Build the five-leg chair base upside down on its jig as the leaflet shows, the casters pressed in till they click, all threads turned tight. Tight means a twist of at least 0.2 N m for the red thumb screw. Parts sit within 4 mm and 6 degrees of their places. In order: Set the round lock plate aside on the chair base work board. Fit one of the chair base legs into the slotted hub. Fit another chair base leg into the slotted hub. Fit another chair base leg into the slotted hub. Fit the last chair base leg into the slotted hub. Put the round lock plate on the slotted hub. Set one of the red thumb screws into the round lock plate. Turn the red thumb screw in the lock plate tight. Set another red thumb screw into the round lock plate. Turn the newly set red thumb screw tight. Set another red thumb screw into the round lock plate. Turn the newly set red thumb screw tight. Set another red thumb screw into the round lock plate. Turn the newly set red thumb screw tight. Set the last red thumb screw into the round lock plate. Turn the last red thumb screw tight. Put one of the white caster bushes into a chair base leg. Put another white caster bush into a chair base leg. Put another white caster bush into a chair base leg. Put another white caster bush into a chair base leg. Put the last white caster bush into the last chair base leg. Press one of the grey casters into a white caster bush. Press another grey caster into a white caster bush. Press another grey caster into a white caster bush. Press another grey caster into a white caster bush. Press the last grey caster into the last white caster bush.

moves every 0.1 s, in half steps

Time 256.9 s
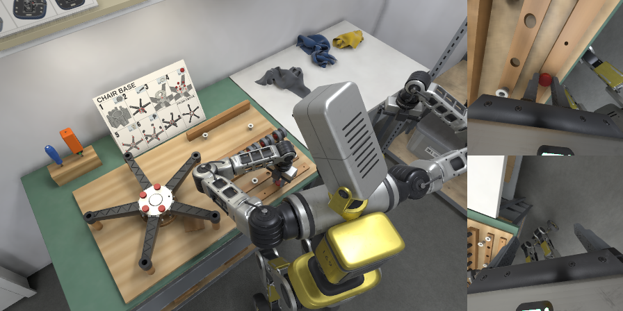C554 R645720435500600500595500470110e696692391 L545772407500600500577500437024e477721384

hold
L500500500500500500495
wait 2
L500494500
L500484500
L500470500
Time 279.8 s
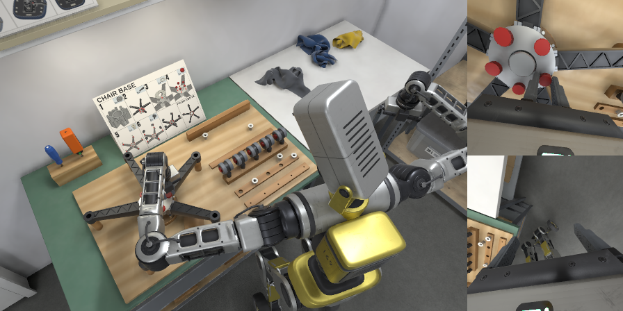C554 R645720435500600500595500470110e696692391 L438755386500600499587500550024e448699315

L500500502500620500500
L500500502502620500500
L500500502502620500500
L500500502500618500500
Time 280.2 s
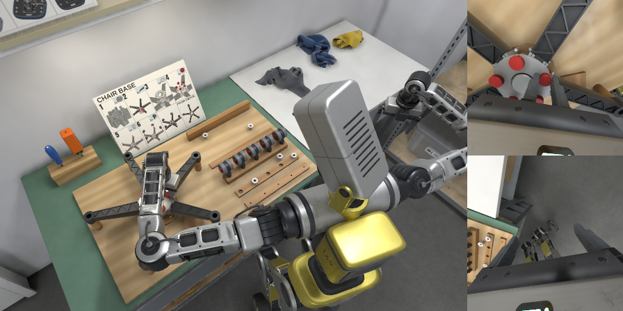C554 R645720435500600500595500470110e696692391 L438755386500600500593500463024e448699314

L500500502500618500500
L500500502500618500500
L500500502500618500500
L500500502500618500500
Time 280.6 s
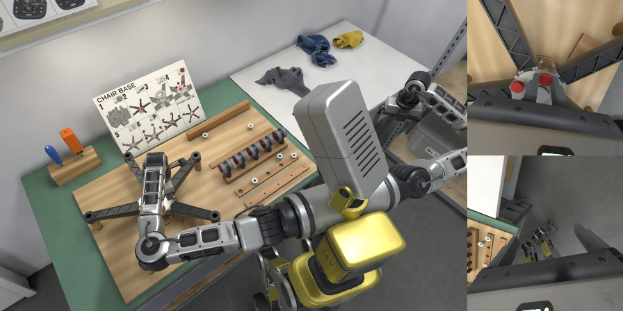C554 R645720435500600500595500470110e696692391 L438755386500600500529500404024e448699315

L500500502500618500500
L500500502500618500500
L500500502500618500500
L500500502500618500500
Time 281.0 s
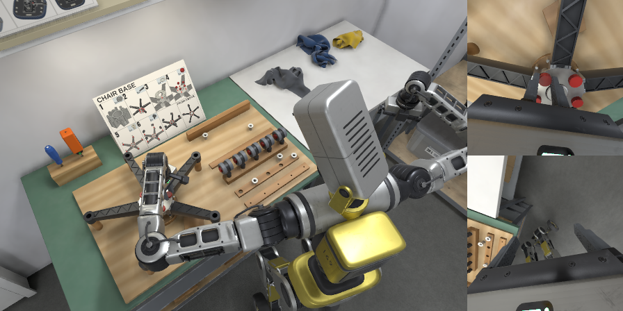C554 R645720435500600500595500470110e696692391 L438755386500600500444500417024e448699314

L500500502500614500500
L500500502500588500500
L500500502500558500500
L500500502500530500500
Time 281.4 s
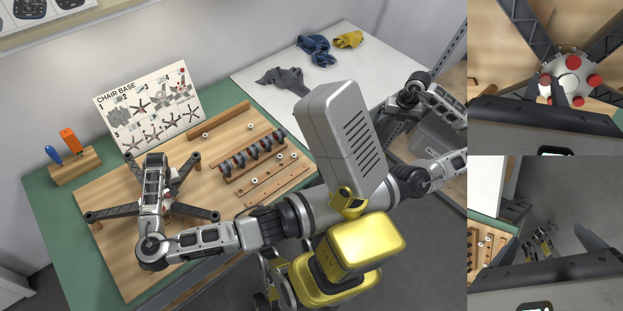C554 R645720435500600500595500470110e696692391 L438755386500600500408500462024e448699314

hold
L500500502500502500500
hold
L500500502500500500510
L500500502500500500508
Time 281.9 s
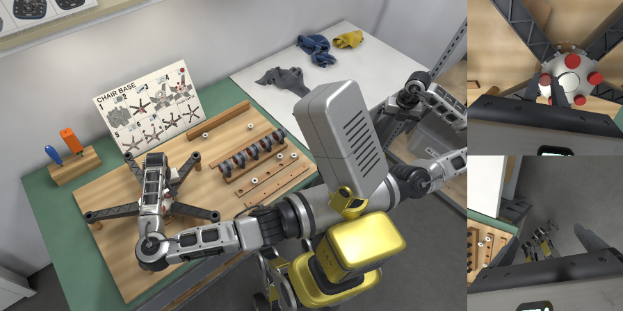C554 R645720435500600500595500470110e696692391 L438755386500600500407500464024e448699314

hold
hold
L500500498500494500500
L500500500500470500500
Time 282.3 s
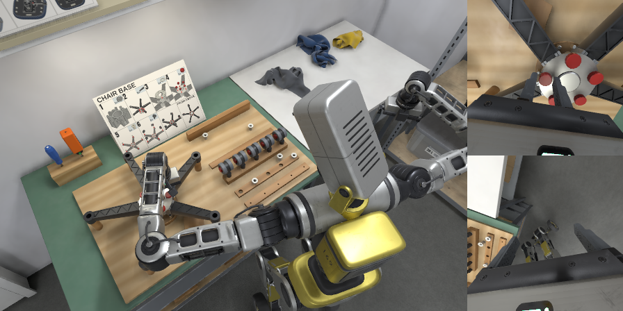C554 R645720435500600500595500470110e696692391 L438755386500600500407500462032e448699315

L500500500500440500500
L500500500500412500500
L500500500500392500500
L500500500500384500500
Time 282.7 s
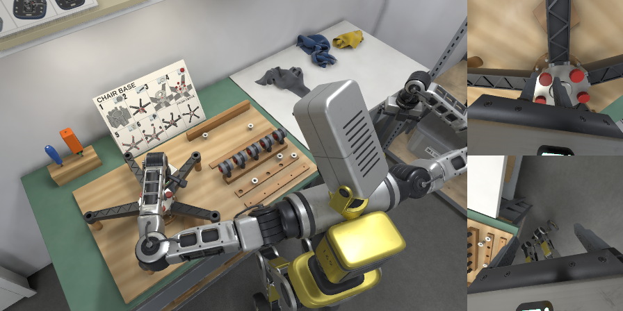C554 R645720435500600500595500470110e696692391 L438755386500600500438500421032e448699315

L500502500500384500500e498494498
L500502498500384500500
L500498500500382500500
L500500500500382498500
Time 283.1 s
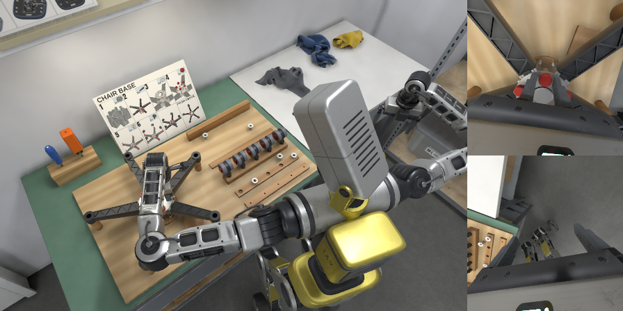C554 R645720435500600500595500470110e696691391 L438755386500600500533500406032e448699314

L500500500500384498500
L500500500500384500500
L500500500500382500500
L500500500500382500500
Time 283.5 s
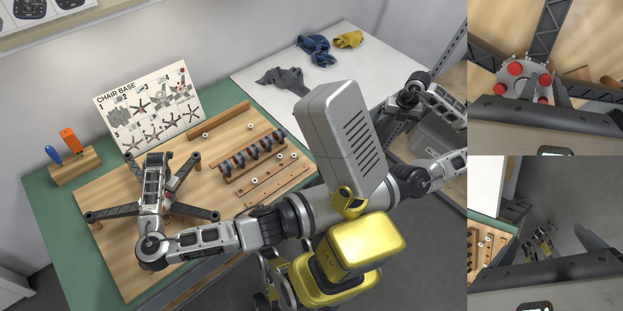C554 R645720435500600500595500470110e696691391 L438756386500600500594500467032e448699314

L500500500500382500500
L500500500500384500500
L500500500500384498500
L500500500500382498500
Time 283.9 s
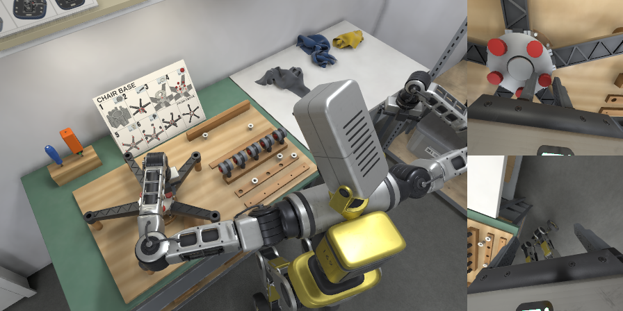C554 R645720435500600500595500470110e696691391 L438755386500600500585500553032e448699314

L500500500500382500500
L500500500500384500500
L500500500500388500500
L500500500500412500500
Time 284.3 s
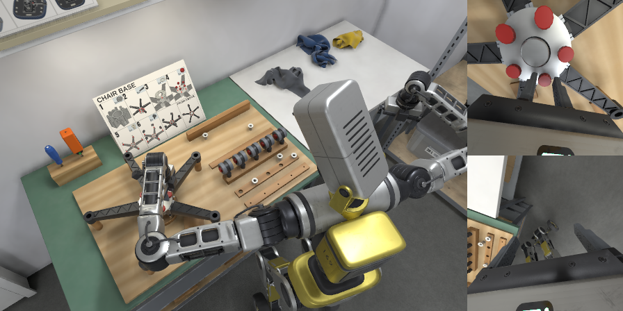C554 R645720435500600500595500470110e696691391 L438755386500600500524500597032e448699314

L500500500500442500468
L500500500500472500500
L500500500500492500500
hold
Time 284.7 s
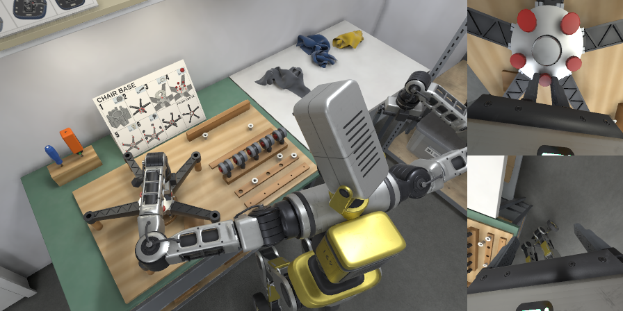C554 R645720435500600500595500470110e696691391 L438755386500600500486500599024e448699315

L500500502500506500500
L500500502500530500500
L500500502500560500500
L500500502500590500500
